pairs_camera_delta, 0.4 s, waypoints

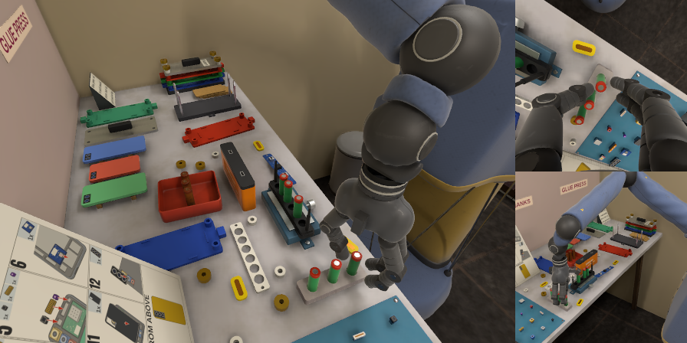R 171 153 520, 3 75 66, 75 42 -51, 33, tips 0 -24 176, 15 25 178, -15 39 178. Camera 530, -2 -75 -66

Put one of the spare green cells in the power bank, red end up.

position x=+0 y=+5 z=+5 rotation rx=-0.1 ry=+0.0 rz=+0.0 grip=+1 thumb thumb_x=+0 thumb_y=-1 thumb_z=+0 index index_x=+0 index_y=+0 index_z=+0 middle middle_x=+0 middle_y=+0 middle_z=+0
